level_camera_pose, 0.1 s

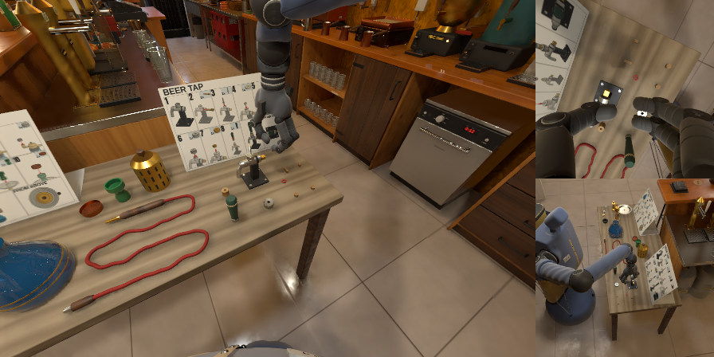R 12 374 523, 0 100 0, 73 0 -68, 22, tips 0 -23 159, 15 21 160, -15 21 160. Head 2 45. Camera 539, 0 71 71, 100 0 0
R503594381500600500573500432022t500500500i500500500m500500500 E500500

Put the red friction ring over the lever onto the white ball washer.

R511605381501600500564500423022
